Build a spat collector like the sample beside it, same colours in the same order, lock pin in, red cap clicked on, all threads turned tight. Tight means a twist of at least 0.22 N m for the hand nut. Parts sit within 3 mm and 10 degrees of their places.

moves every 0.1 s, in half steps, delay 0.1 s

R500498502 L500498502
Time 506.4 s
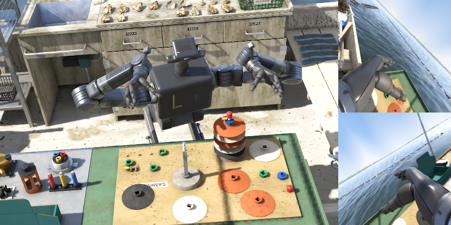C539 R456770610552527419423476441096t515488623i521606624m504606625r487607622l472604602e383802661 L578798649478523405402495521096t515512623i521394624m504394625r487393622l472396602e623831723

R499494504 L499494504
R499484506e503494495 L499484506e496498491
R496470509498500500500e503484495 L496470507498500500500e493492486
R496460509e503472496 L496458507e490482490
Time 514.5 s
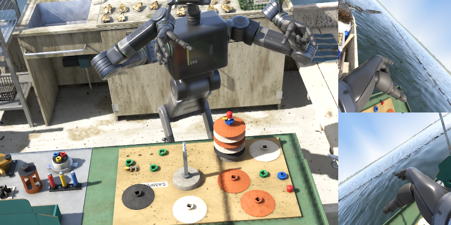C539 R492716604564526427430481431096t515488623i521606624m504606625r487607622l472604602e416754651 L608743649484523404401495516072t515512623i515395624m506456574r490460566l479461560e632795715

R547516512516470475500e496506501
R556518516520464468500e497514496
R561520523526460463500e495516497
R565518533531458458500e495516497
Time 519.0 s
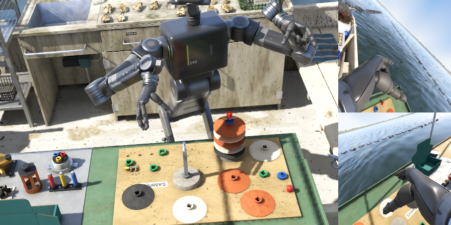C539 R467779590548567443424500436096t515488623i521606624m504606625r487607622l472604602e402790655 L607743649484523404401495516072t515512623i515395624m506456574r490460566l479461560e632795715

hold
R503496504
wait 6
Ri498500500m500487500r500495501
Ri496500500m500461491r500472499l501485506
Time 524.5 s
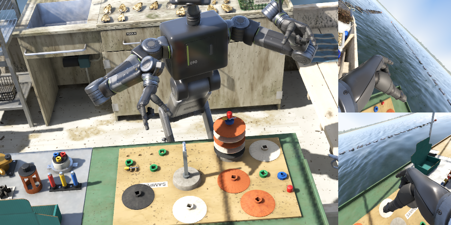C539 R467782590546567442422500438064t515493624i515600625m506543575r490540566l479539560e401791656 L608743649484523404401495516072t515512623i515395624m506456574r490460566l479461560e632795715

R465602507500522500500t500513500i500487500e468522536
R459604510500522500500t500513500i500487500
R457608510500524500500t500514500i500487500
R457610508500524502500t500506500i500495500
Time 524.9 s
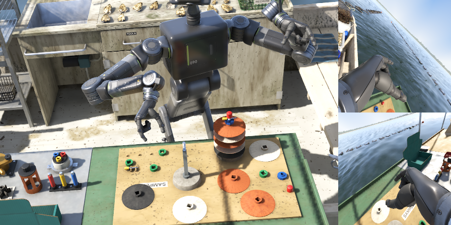C539 R460801591538567436414500449040t515509624i515584625m506543575r490540566l479539560e395794663 L607743649484523404401495516072t515512623i515395624m506456574r490460566l479461560e632795715

R459608508500524502500t501518498i502483498m500500497r500500498l500501498
R459608508500522500500t500501500i500497500m500500499r499500500l500501500
R459608508500524500500t500502500m500500501r500500501l500500501
R458610506502526500500t499496501m500500502r500500501l500499501e503526506
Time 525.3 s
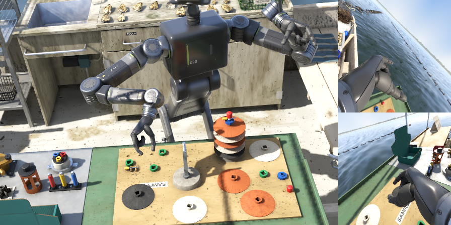C539 R451823592527567430407500464018t516524624i516569624m506543573r490540565l479540559e392799668 L607743649484523404401495516072t515512623i515395624m506456574r490460566l479461560e632795715

R462610505502526500500m500500501e510534500
R465610500500528500500e517540495
R471606497500528502500
R477596494500528502500
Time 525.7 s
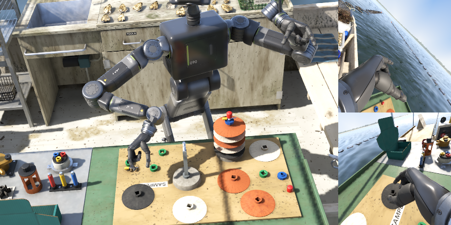C539 R442845592514567427402500481024t515520625i515574625m506543575r490540566l479539560e394805669 L607743649484523404401495516072t515512623i515395624m506456574r490460566l479461560e632795715

R485574495500522500500
R491550496500516500500e524546500
R498522498
R500506502
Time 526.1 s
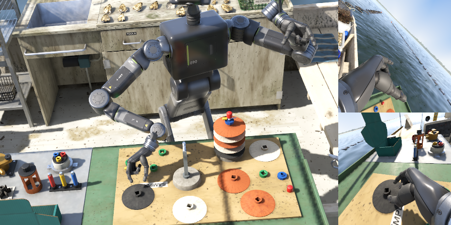C539 R438861590502567426400500497024t515520625i515574625m506543574r490540566l479539560e399815667 L607743649484523404401495516072t515512623i515395624m506456574r490460566l479461560e632795715

hold
hold
hold
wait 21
R497508486e508514501
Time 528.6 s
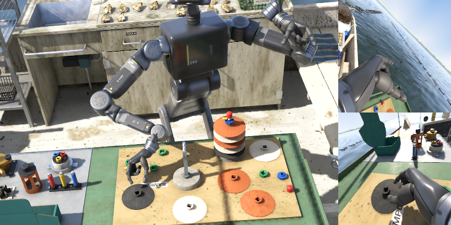C539 R438862590501567426400500498024t515520625i515574625m506543574r490540566l479539560e400817668 L607743649484523404401495516072t515512623i515395624m506456574r490460566l479461560e632795715

R495518471500502500500e516528501
R495526462e523536502
R495526464e523534502
R497524472e521530502
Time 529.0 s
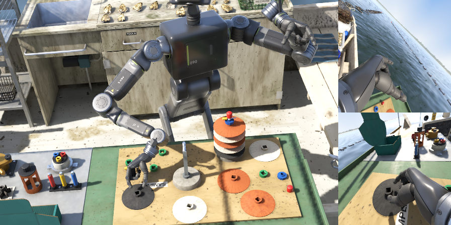C539 R437866586501567426400500499024t515520625i515574625m506543574r490540566l479539560e403821668 L607743649484523404401495516072t515512623i515395624m506456574r490460566l479461560e632795715

R499520482e515524503
R501512492e509514502
hold
hold
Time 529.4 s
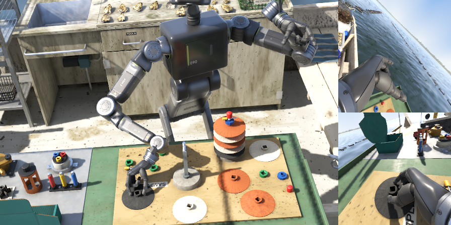C539 R437870581501567426400500499025t515519625i515574625m506543574r490540566l479539560e406826668 L608743649484523404401495516072t515512623i515395624m506456574r490460566l479461560e632795715

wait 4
R500498502500500500500
Rt498500499
hold
hold
Rt498500500
hold
hold
hold
Rt498500500
hold
hold
hold
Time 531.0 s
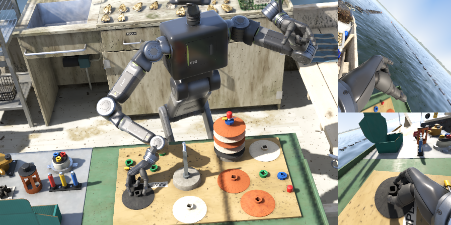C539 R437870581501567426400500499024t515520624i515574625m506543574r490540566l479539560e406826668 L608743649484523404401495516072t515512623i515395624m506456574r490460566l479461560e632795715

hold
Rt498501500
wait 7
Rt499504500i500497500
Rt500505500i500496500
Ri500496500
Rt500504500i500496500
R500500500t500504500i500495500
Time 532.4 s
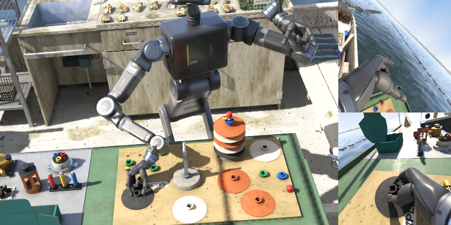C539 R437870581501567426400500499019t516523624i515572625m506543574r490540566l479539560e406826668 L608743649484523404401495516072t515512623i515395624m506456574r490460566l479461560e632795715

Rt499504500
Rt499505500i500495500
Rt499505500i500495500
Rt499506500i500494500
Rt499501499i500493499
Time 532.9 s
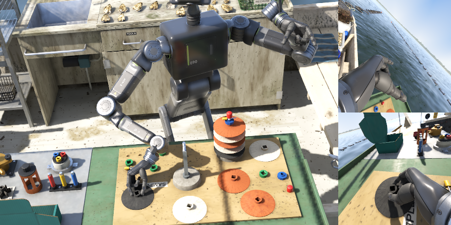C539 R437870581501567426400500499015t516526625i516569626m506543574r490540566l479539560e406826668 L608743649484523404401495516072t515512623i515395624m506456574r490460566l479461560e632795715

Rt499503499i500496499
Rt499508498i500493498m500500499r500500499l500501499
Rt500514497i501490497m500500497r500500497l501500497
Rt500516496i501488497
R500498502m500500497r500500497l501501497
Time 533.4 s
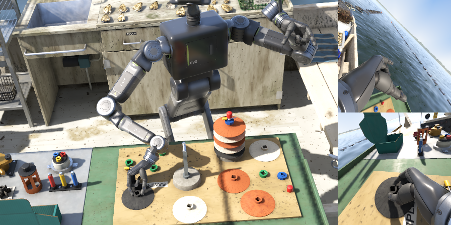C539 R437870581501567426400500499013t516527625i516566626m506543573r490540565l478539559e406826668 L608743649484523404401495516072t515512623i515395624m506456574r490460566l479461560e632795715

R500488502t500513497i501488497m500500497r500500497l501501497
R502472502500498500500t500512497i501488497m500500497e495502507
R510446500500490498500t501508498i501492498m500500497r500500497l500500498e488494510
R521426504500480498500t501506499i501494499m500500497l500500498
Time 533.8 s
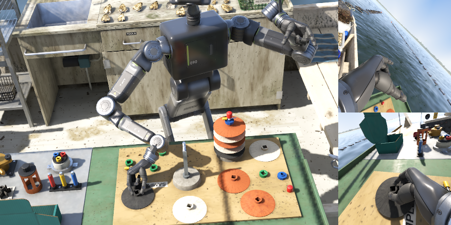C539 R437868581501567426400500498012t515528625i515566626m506543569r490540561l479540555e405826669 L607743649484523404401495516072t515512623i515395624m506456574r490460566l479461560e632795715

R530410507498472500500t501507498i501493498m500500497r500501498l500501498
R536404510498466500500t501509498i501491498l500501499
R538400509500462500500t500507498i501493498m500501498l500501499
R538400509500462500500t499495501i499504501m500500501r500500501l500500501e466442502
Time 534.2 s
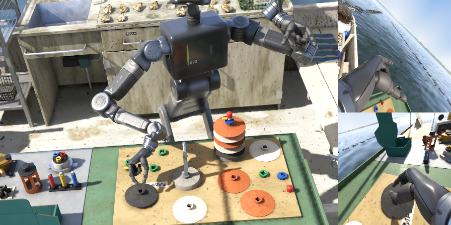C539 R443852582514567427402500481003t516534623i516560624m506543566r490541559l479541553e400820670 L607743649484523404401495516072t515512623i515395624m506456574r490460566l479461560e632795715

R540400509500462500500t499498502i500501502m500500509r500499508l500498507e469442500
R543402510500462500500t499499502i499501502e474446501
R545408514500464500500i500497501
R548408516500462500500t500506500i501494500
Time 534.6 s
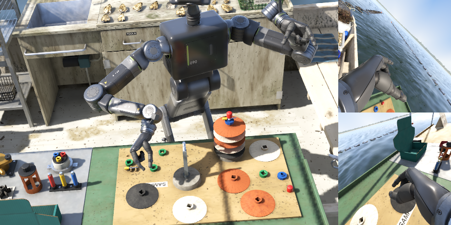C539 R451833584533567433410500456004t515533624i516561626m507543572r491540565l479539558e394809670 L607743649484523404401495516072t515512623i515395624m506456574r490460566l479461560e632795715

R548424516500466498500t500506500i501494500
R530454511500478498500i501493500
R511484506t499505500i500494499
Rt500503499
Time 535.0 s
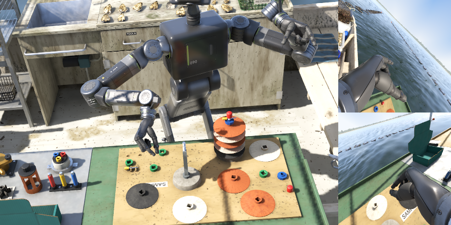C539 R460818587546567442422501438000t515539625i517555626m506544574r490540566l479539560e392803670 L607743649484523404401495516072t515512623i515395624m506456574r490460566l479461560e632795715

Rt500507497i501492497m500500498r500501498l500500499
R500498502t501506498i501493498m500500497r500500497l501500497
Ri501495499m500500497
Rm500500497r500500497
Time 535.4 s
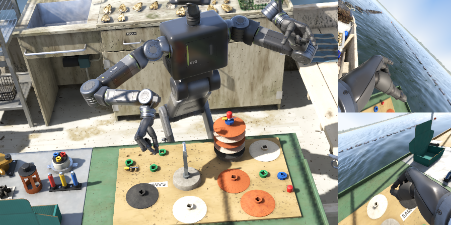C539 R460818587547567442422501437000t515541624i517552626m506544572r490540564l479539558e392803670 L607743649484523404401495516072t515512623i515395624m506456574r490460566l479461560e632795715

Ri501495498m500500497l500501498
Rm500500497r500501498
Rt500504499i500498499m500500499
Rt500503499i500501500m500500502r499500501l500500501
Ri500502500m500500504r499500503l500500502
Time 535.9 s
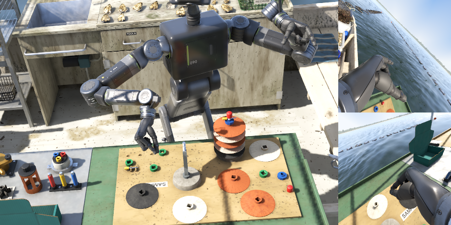C539 R460818588547567442422501437000t515539625i517550625m506544569r491541562l479540556e392803670 L607743649484523404401495516072t515512623i515395624m506456574r490460566l479461560e632795715

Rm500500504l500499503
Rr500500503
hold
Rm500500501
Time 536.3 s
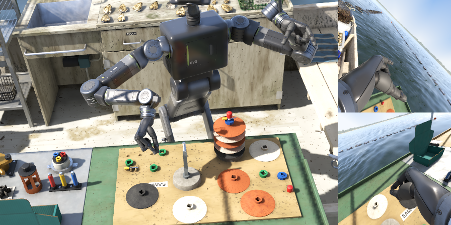C539 R460818587547567442422501437000t515539625i517550625m506544573r490540565l479539559e392803670 L607743649484523404401495516072t515512623i515395624m506456574r490460566l479461560e632795715

hold
hold
hold
Rl500500501
hold
hold
hold
Rt500503499
hold
hold
Rt500504499
hold
hold
hold
Rt500503499
Ri500502500
hold
hold
Rt500504499l501500499
hold
hold
Rt500503499
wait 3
Rt500504499i500501500
Rr500500499
Rm500500499
hold
Rt500503499i500502500
hold
Rm500500501
hold
Ri500501500
Rt500504499
Rm500500499
hold
Rt500503499i500502500
hold
hold
R492512503500504500500
R483530507500508500500t500499499i499506501m500500501
R468552512500514500500t500488500i498517502r500500501l500500501
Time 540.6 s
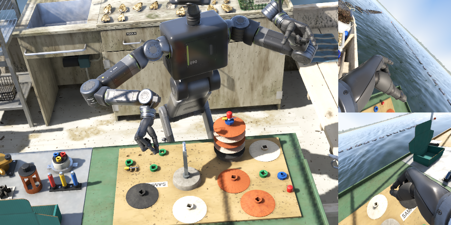C539 R460819588546567442421501438000t515539625i518550625m506544573r490540565l479539559e392803671 L607743649484523404401495516072t515512623i515395624m506456574r490460566l479461560e632795715

R456570516500518500500t500480500i498521501
R447584520500520502500t500481500i498526501m500500501
R445592520500520502500
R446596516500520500500i499507498
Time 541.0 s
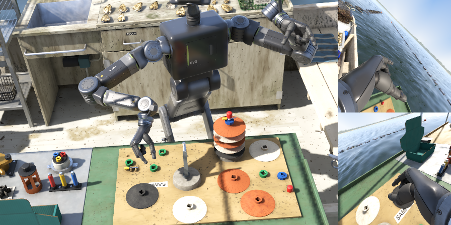C539 R452832590540567437415501447019t515522625i516568627m506544574r490540566l479539559e388802675 L607743649484523404401495516072t515512623i515395624m506456574r490460566l479461560e632795715

R453598511500518500500t500499500
R462598503500516500500e507532507
R473590497500516502500t500501500i500499500e514542499
R482568493500512502500
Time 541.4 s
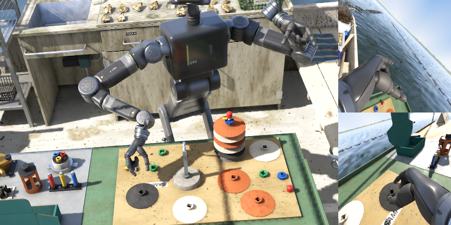C539 R441852592532567433409501458027t515518624i515575626m506544574r490540566l479539559e387806679 L607743649484523404401495516072t515512623i515395624m506456574r490460566l479461560e632795715

R491546494500508500500
R497522496500504500500t500501500i500499500
hold
hold
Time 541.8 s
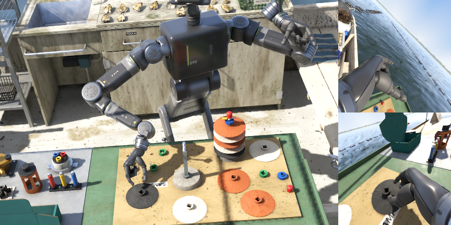C539 R439863590527567431407500464026t515518624i515575626m506544574r490540566l479539560e390812679 L607743649484523404401495516072t515512623i515395624m506456574r490460566l479461560e632795715

hold
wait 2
R500496500
hold
hold
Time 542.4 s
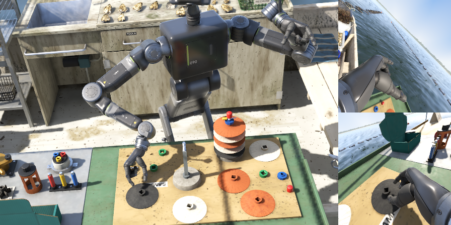C539 R439863590527567431407500464025t515519624i515575626m506544574r490540566l479539560e390812678 L607743649484523404401495516072t515512623i515395624m506456574r490460566l479461560e632795715

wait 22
R502500500
R504508487
R507516474
R508524466
R508526468498502500500
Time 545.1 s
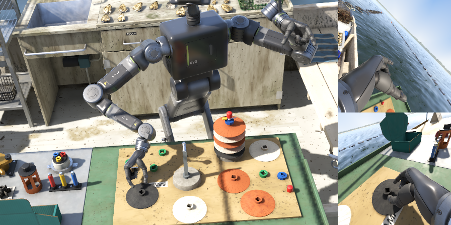C539 R439864588527567431407500464025t515519624i515575626m506544574r490540566l479539560e392815678 L607743649484523404401495516072t515512623i515395624m506456574r490460566l479461560e632795715

R507524474
R507520484
hold
R502502500
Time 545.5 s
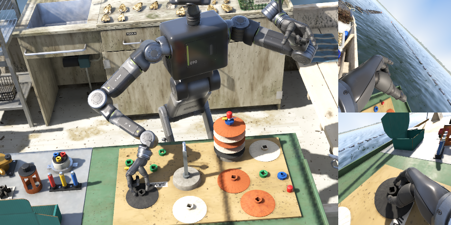C539 R441869582526567430406500465025t515519624i515575626m506544574r490540566l479539560e396821676 L607743649484523404401495516072t515512623i515395624m506456574r490460566l479461560e632795715

hold
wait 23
Rt500504500i500494500
hold
Rt500504500i500493500
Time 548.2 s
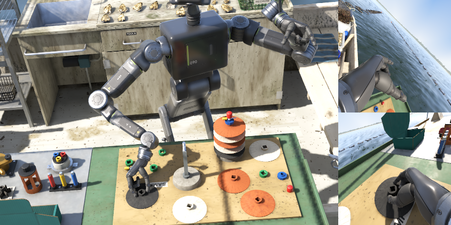C539 R441870582526567430406500465023t515520624i515572626m506544574r490540566l479539560e396821676 L607743649484523404401495516072t515512623i515395624m506456574r490460566l479461560e632795715

Rt500504500i500493499
Rt500504500i500493499
Rt499504500i500493500
Rt499505500i500497500
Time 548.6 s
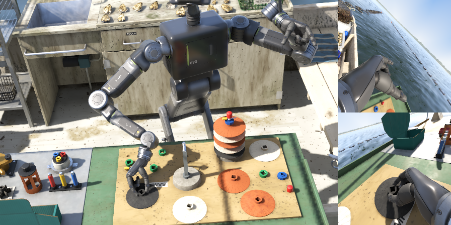C539 R441870582526567430406500465016t516524625i515566625m507544574r490540566l479539560e396821676 L607743649484523404401495516072t515512623i515395624m506456574r490460566l479461560e632795715

Rt500505499i501496499
Rt500510498i501491497m500500497r500500497l500501498
Rt501512497i502488496l501500497
R500496500t500510497i501490497m500500497r500500497
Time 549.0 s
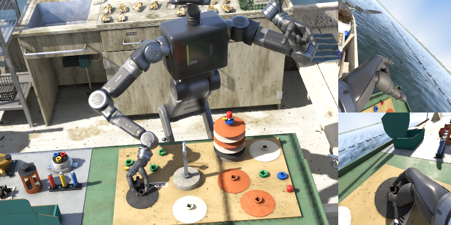C539 R441870582526567430406500465014t516525625i515565626m507544573r490540565l479539558e396821676 L607743649484523404401495516072t515512623i515395624m506456574r490460566l479461560e632795715

R500486500t500512497i501489497m500500497r500500497l501501497
R504468501500496500500t500507498i501493498m500500497r500500497l501501497
R512444500500492500500t500505499i500495499m500500497
R521422502500486500500i501495499m500500497r500500497l500500498e480456493
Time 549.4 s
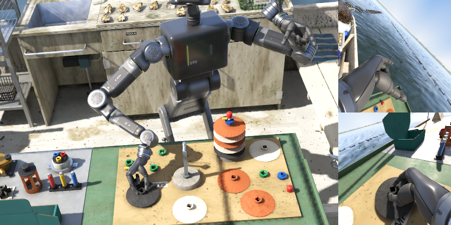C539 R441866582527567431407500463014t515525624i515564625m507544569r490540561l479540555e396820676 L607743649484523404401495516072t515512623i515395624m506456574r490460566l479461560e632795715

R529406503500480500500t501507498i501494498m500500497r500501498
R536396506498474500500t501509498i501492497m500500497r500501498l500501498
R540394507498472500500t501510498i501490497m500500497r500501498
R540394509500472500500t501512498i501489497
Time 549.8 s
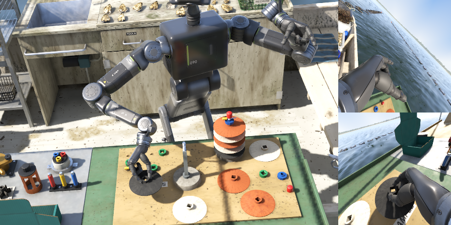C539 R448848583537567435413500450014t515525624i515564625m507544566r490541558l479540553e392811675 L607743649484523404401495516072t515512623i515395624m506456574r490460566l479461560e632795715

R539394511500472500500t501513497i502488496m500501498r500501498l500501499
R541394513500472500500i502487496
R544398516500472500500t501514497i502486496r499501499
R550400519500470500500r499501499l500500499
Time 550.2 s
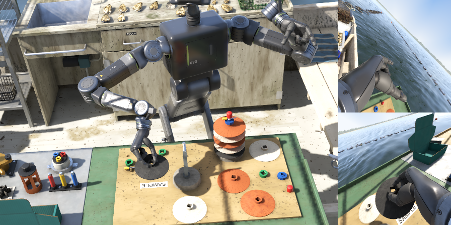C539 R456827585548567444424500435014t515525624i515564625m507545563r490542557l479542551e388802675 L607743649484523404401495516072t515512623i515395624m506456574r490460566l479461560e632795715

R560408526500468500500m500500499e500478490
R571422532500468500500e507490482
R582444538500468500500
R589470541500468500500
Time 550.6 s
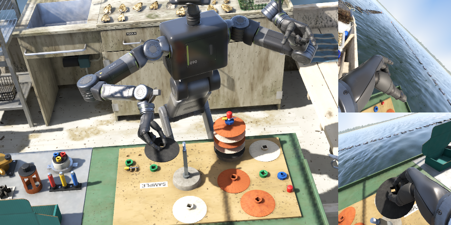C539 R469811591559567455440500420014t515526624i515564625m507545563r490543556l478542551e389797672 L607743649484523404401495516072t515512623i515395624m506456574r490460566l479461560e632795715

R589496541500474500500
R576512535500480498500
R556516526500486498500
R534512516500490500500
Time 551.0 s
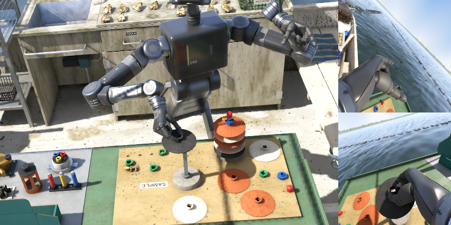C539 R485810599566567466454500411014t515526624i515564625m507545562r490543556l478542551e395803666 L608743649484523404401495516072t515512623i515395624m506456574r490460566l479461560e632795715

R516504509
Rt502510498i502490498r500501500
R500498502t501506499i501494499
Rm500500501r500500501l500500501
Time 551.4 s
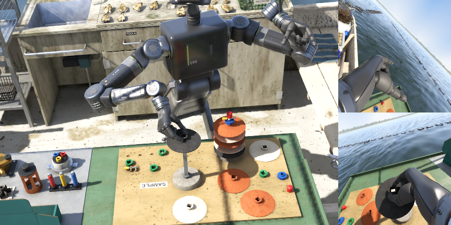C539 R488812600567567468457500410014t515526624i515564625m507545562r490543556l478542551e397805665 L607743649484523404401495516072t515512623i515395624m506456574r490460566l479461560e632795715

Rm500500502
Rr500499501l501500502
hold
R498498502
hold
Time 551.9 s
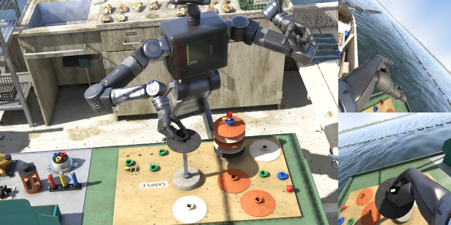C539 R488812600567567468457500410015t515525625i515565626m507545564r490542557l479542552e397805665 L608743649484523404401495516072t515512623i515395624m506456574r490460566l479461560e632795715

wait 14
R500498502
hold
hold
hold
hold
hold
hold
hold
hold
hold
hold
hold
hold
R500510502497500496500
R500520502497498494500
